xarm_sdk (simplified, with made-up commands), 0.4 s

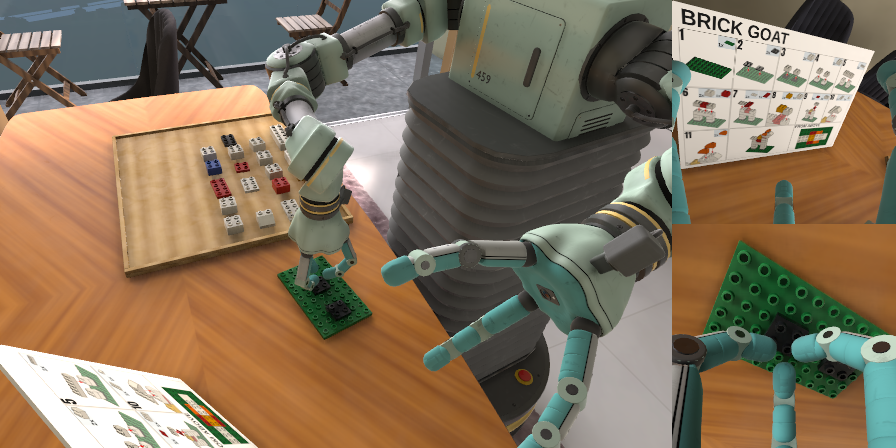R 477 53 774, 0 0 -100, -10 99 0, 14, tips 0 -15 134, 13 8 134, -13 8 134. L 539 399 1049, 92 -2 -39, 30 -57 76, 142, tips 0 82 147, 71 -41 147, -71 -41 147. Base. Camera 718 524 1345, -38 -66 -65, -88 47 4
right.set_servo_cartesian([476.9, 52.6, 773.8, -179.9, -0.2, -174.1])
right.set_gripper_position(86)
right.move_thumb(0.0, -15.3, 134.0)
right.move_index(12.8, 8.0, 134.3)
right.move_middle(-13.0, 7.8, 133.9)
left.set_servo_cartesian([539.0, 399.0, 1048.7, 116.9, -31.4, 73.8])
left.set_gripper_position(850)
left.move_thumb(0.0, 82.0, 146.6)
left.move_index(71.1, -41.0, 146.5)
left.move_middle(-71.1, -41.0, 146.5)
base.move(0.0, 0.0, 0.0)

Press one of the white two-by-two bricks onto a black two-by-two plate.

right.set_servo_cartesian([476.7, 52.5, 783.4, -179.9, -0.2, -174.2])
right.set_gripper_position(74)
right.move_thumb(0.0, -14.0, 133.1)
right.move_index(12.7, 6.9, 133.0)
right.move_middle(-12.0, 6.8, 132.9)
left.set_servo_cartesian([538.6, 399.1, 1048.9, 116.9, -31.4, 73.8])
base.move(0.0, 0.2, 0.0)
